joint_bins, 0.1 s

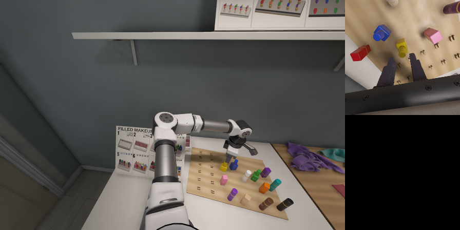R joints -17 97 100 99 84 79 36, 688 -268 133, 0 0 -100, -90 44 0, 30. Torso joints 683. Base. Camera 258 9 713, 82 8 -57, 10 -99 0

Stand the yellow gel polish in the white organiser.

129 126 130 127 130 126 128 69 128 128 128 128
